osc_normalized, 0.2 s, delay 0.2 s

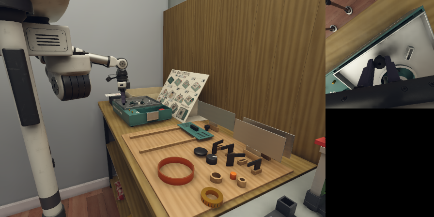R 561 317 946, 1 0 -100, 47 88 0, 25. Base. Camera 139 -685 1217, 56 78 -29, 81 -58 1

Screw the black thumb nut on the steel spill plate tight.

[0.000, 0.000, 0.000, 0.011, -0.008, -0.647, 1.00, 0.000, 0.000, 0.000]
